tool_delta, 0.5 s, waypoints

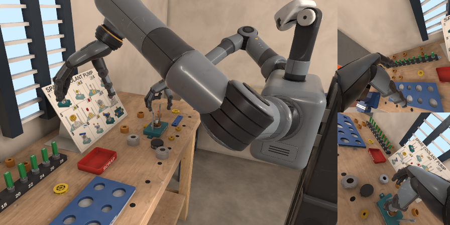R -22 425 1012, 0 100 -1, -98 0 -20, 66, tips 17 5 123, 27 88 125, 6 88 125, -13 40 66. L -196 216 594, 0 100 0, 98 0 20, 96, tips 17 13 122, 29 -106 123, 6 -107 125, -18 -107 121. Base. Camera 588, 2 41 91, 100 -5 0

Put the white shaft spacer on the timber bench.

R416497551500500500499t500500500i500500500m500500500r500500500 L500500500 B500500500
